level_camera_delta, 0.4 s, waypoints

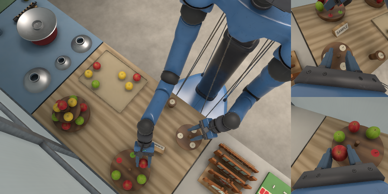R -12 1281 96, -5 73 -68, -100 0 7, 47. L 235 1239 236, -67 73 -14, -21 0 98, 40. Base. Camera 1373, 0 94 33, 100 0 0

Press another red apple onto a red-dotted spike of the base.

R501522501500500500494 B500500500
